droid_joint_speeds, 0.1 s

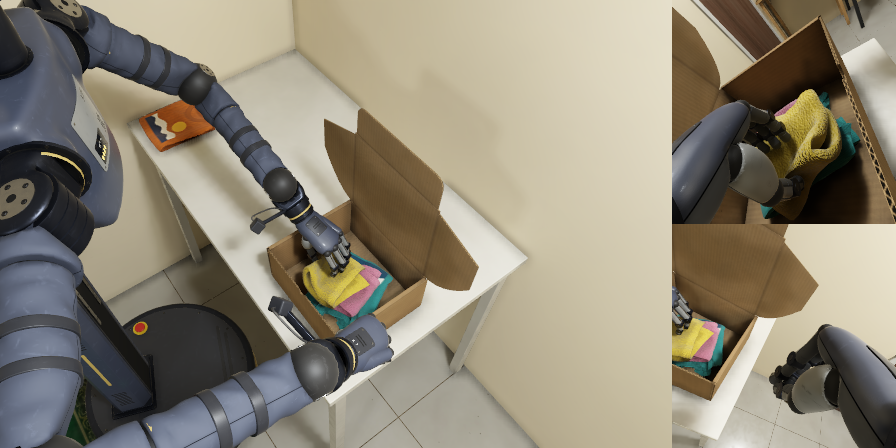R joints 103 91 -121 109 103 -32 -11, 477 -386 1084, 1 22 -97, 94 34 9, 0, tips 13 42 123, 22 49 125, 4 51 125, -13 51 121, -28 53 109. L joints 43 16 -83 80 28 -32 24, 498 -90 861, 9 -13 -99, -58 80 -15, 43, tips 15 -18 125, 21 -76 125, 4 -76 125, -12 -76 121, -27 -78 109. Torso joints 864. Base. Camera 347 -730 1933, 16 56 -81, 96 -27 0

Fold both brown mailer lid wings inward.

[0.00, 0.00, 0.00, 0.00, 0.00, 0.00, 0.00, 1.00, 0.000, 0.000, 0.000, 0.000, 0.000, 0.000, 0.000, 0.000, 0.000, 0.000, 0.000, 0.000, 0.000, 0.000, 0.000, -0.01, 0.03, 0.01, 0.05, -0.01, -0.02, 0.01, 0.56, 0.000, 0.000, 0.000, 0.000, 0.000, 0.000, 0.000, 0.000, 0.000, 0.000, 0.000, 0.000, 0.000, 0.000, 0.000, 0.000, 0.000, 0.000, 0.00]
